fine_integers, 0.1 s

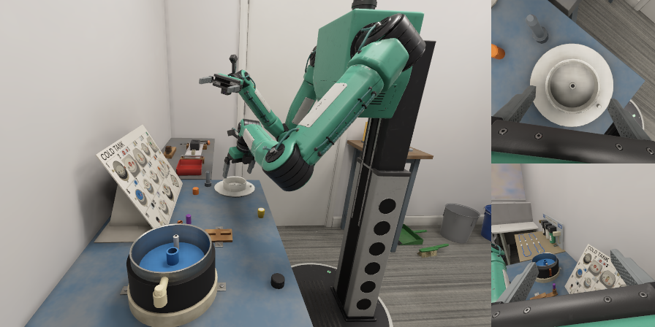R 535 -58 431, 44 89 -8, 88 -42 21, 110. L 444 -69 85, 18 -28 -94, -85 -52 -1, 110. Base. Camera 466 941 471, -5 -95 -32, -100 4 4
53543,-5775,43144,-15458,-11991,-16237,11000,44413,-6925,8541,25696,-14456,4508,10973,0,0,0

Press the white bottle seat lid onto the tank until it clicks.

53530,-5740,43149,-15452,-12006,-16244,11000,44416,-7216,7869,25663,-14457,4552,10973,7,4,-1
